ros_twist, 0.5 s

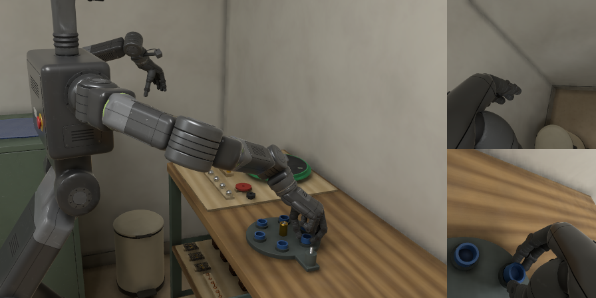R 459 -495 42, 1 -2 -100, 69 -72 2, 20, tips 15 29 124, 24 66 125, 6 64 125, -10 43 56, -22 42 51. L 400 428 224, 0 0 -100, -85 -53 0, 96, tips 15 12 123, 21 -106 124, 4 -106 125, -13 -107 122, -28 -104 102. Base. Camera -253 -1316 668, 46 82 -35, 88 -48 3

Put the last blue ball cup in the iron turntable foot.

right_twist: {linear: {x: 0.000, y: 0.001, z: -0.008}, angular: {x: 0.00, y: 0.00, z: 0.00}}
right_gripper: {position: 0.026}
right_thumb: {thumb_x: -0.002, thumb_y: -0.029, thumb_z: 0.007}
right_index: {index_x: 0.002, index_y: 0.021, index_z: 0.004}
right_middle: {middle_x: 0.000, middle_y: 0.017, middle_z: 0.004}
right_ring: {ring_x: 0.000, ring_y: 0.000, ring_z: 0.000}
right_little: {little_x: 0.000, little_y: 0.000, little_z: 0.000}
left_twist: {linear: {x: 0.000, y: 0.000, z: 0.000}, angular: {x: 0.00, y: 0.00, z: 0.00}}
left_gripper: {position: 0.096}
left_thumb: {thumb_x: 0.000, thumb_y: 0.000, thumb_z: 0.000}
left_index: {index_x: 0.000, index_y: 0.000, index_z: 0.000}
left_middle: {middle_x: 0.000, middle_y: 0.000, middle_z: 0.000}
left_ring: {ring_x: 0.000, ring_y: 0.000, ring_z: 0.000}
left_little: {little_x: 0.000, little_y: 0.000, little_z: 0.000}
cmd_vel: {linear: {x: 0.000, y: 0.000}, angular: {z: 0.000}}
